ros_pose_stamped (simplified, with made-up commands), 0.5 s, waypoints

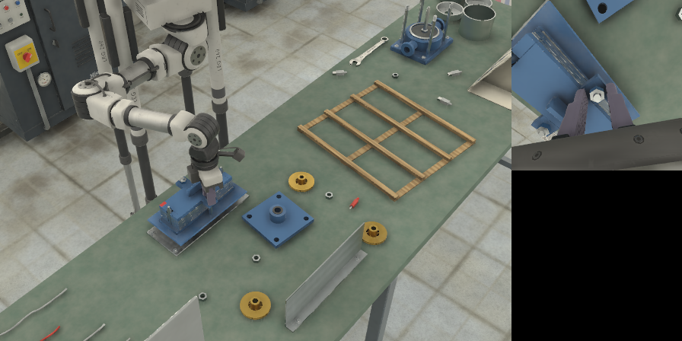R 690 -177 111, 0 0 -100, 99 -15 0, 26. Base. Camera 1686 -618 1280, -61 36 -71, 52 85 -2
pose: {position: {x: 0.6897, y: -0.1770, z: 0.1110}, orientation: {x: 0.758, y: 0.652, z: -0.001, w: 0.001}}
gripper: {position: 0.0259}
base: {forward: 0.0000, left: 0.0000, turn_left: 0.000}

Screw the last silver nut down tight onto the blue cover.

pose: {position: {x: 0.6896, y: -0.1765, z: 0.1108}, orientation: {x: 0.271, y: 0.963, z: -0.003, w: 0.002}}
base: {forward: 0.0000, left: 0.0002, turn_left: 0.000}
